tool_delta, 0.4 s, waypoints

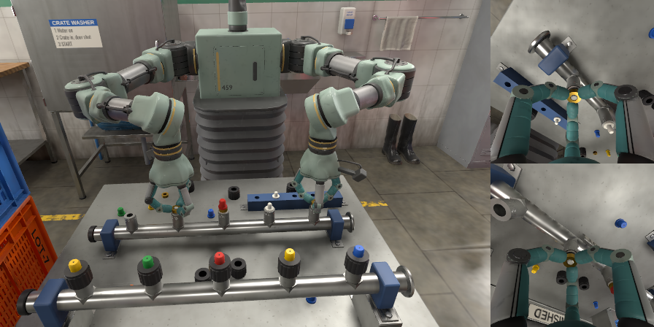R -166 451 583, 0 100 0, 98 0 21, 15, tips 0 -18 132, 12 6 131, -14 8 131. L 163 451 602, 1 100 0, -14 0 -99, 15, tips 0 18 132, 12 -7 131, -13 -7 131. Base. Camera 549, -1 49 87, 100 1 0

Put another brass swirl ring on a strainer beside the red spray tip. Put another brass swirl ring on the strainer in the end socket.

R500500504500500500485t500506497i492495494m508494494 L500501504500500500485t500493496i491506494m508505494 B500500500
